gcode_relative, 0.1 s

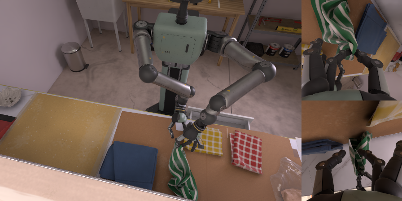R 559 96 939, 86 5 -50, 1 99 12, 30, tips 0 -25 145, 23 102 129, 0 23 147, -23 103 129. L 664 115 1050, 31 -40 -86, 33 -80 49, 0, tips 0 13 144, 23 -77 146, 0 -4 145, -23 -78 145. Base. Camera 1103 48 1979, -59 -13 -79, -22 98 1

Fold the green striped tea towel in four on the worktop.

T1 G91 G1 X0.0 Y0.0 Z0.0 A0.0 B0.0 C0.0 S29.8
T2 G91 G1 X0.0 Y0.0 Z0.0 A0.0 B0.0 C0.0 S0.0
